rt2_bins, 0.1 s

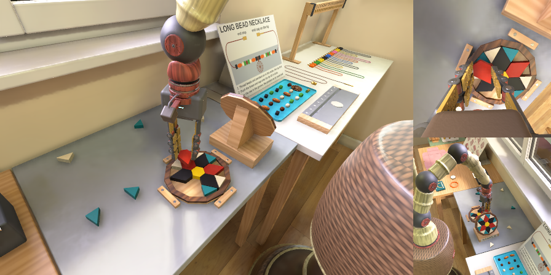R 393 402 816, 0 0 -100, -60 -80 0, 36. Camera 7 527 1202, 69 -33 -64, -39 -92 5

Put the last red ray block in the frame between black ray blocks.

0 120 129 128 128 128 115 190
